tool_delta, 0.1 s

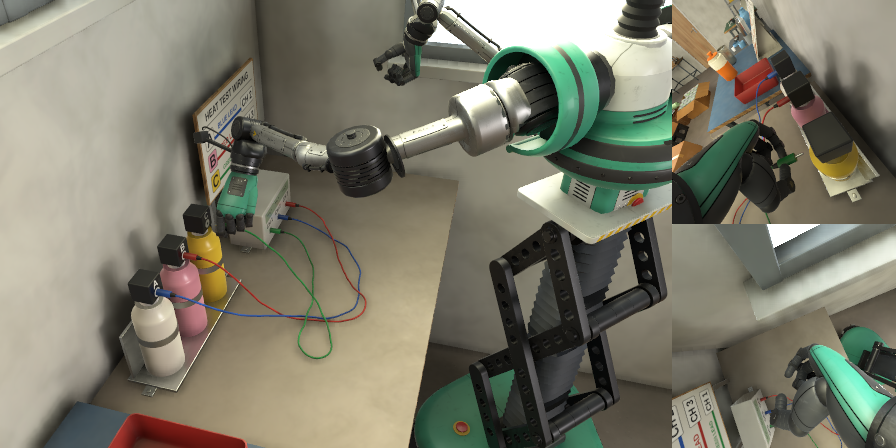R 109 609 1423, -81 59 1, 55 74 40, 14, tips 17 26 106, 17 68 108, 7 43 74, -10 40 66, -21 39 60. L -229 786 1015, -11 99 13, 18 -11 98, 1, tips 18 -34 106, 20 -56 108, 6 -45 63, -10 -42 56, -22 -42 51. Base. Camera 989, 0 60 80, 100 0 0

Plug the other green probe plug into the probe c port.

R500500499500500500501t500500500i500499500m500500500r500500499l500500500 L509501501500500500499t501492497i501508495m500500500r500501501l500500500 B500500500
